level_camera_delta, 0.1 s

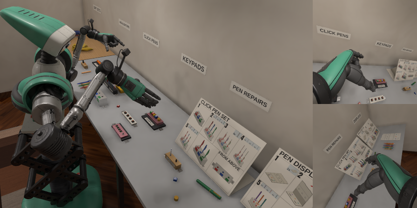R -4 511 883, 50 59 64, 67 20 -71, 96, tips 15 -12 123, 21 106 124, 4 106 125, -13 107 122, -28 104 102. L -233 518 1444, 58 54 -61, -76 10 -64, 72, tips 15 12 123, 16 -106 124, 6 -44 74, -10 -40 67, -21 -39 60. Base. Camera 919, 3 54 84, 100 -6 0

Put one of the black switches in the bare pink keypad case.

R500500500 L513514492500500500488t500490501i500510501m500500500r500500500l500500500 B500500500
